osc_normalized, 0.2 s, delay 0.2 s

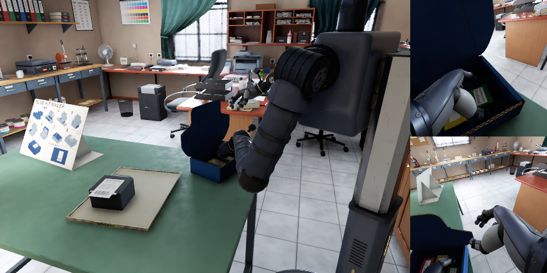R 583 -152 1059, 15 66 -74, 98 -22 0, 36, tips 15 22 124, 23 72 125, 6 72 125, -9 40 66, -21 39 60. L 503 -29 841, 11 -37 -92, -99 -5 -10, 61, tips 16 -6 124, 24 -82 126, 6 -82 125, -10 -43 56, -22 -42 51. Base. Camera -257 871 1425, 67 -64 -37, -70 -72 -1

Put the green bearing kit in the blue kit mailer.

[0.000, 0.000, 0.000, 0.000, 0.000, 0.000, 0.26, 0.000, 0.000, 0.000, 0.000, 0.000, 0.000, 0.000, 0.000, 0.000, 0.000, 0.000, 0.000, 0.000, 0.000, 0.000, -0.011, 0.021, 0.221, 0.000, 0.000, 0.000, -0.27, -0.002, -0.024, 0.001, 0.000, 0.009, 0.000, 0.000, 0.015, 0.000, 0.002, 0.015, 0.061, 0.004, 0.019, 0.050, 0.000, 0.000, 0.000]
